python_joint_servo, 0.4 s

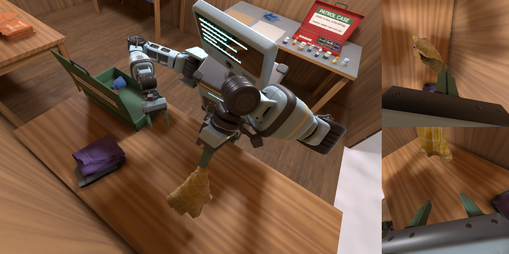R joints 132 81 -100 140 95 -43 1, 406 -193 228, 38 64 -67, 85 -52 -1, 70. L joints 157 20 -92 73 -78 98 136, 565 110 488, 43 1 -90, 89 -14 43, 2. Torso joints 407. Base. Camera 785 160 941, -53 -26 -81, -57 81 11
right.servo_j([2.299, 1.408, -1.737, 2.450, 1.659, -0.757, 0.023])
right.gripper.move(0.070)
left.servo_j([2.742, 0.344, -1.603, 1.273, -1.363, 1.703, 2.368])
left.gripper.move(0.002)
torso.move(0.407)
base.move(0.000, 0.000, 0.000)

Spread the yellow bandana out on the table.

pass
